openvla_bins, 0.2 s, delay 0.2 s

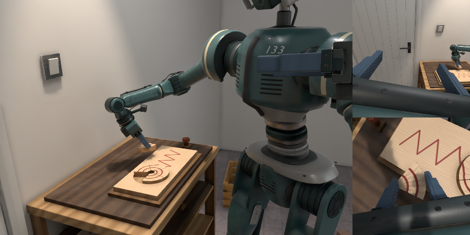R -126 105 1267, 53 73 42, 33 28 -90, 52. L 141 -71 437, -89 -4 46, 46 -8 89, 110. Base. Camera 591, -3 -95 -31

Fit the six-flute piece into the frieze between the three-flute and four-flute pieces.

129 136 102 130 178 144 85 128 128 128 128 128 128 255 128 128 128
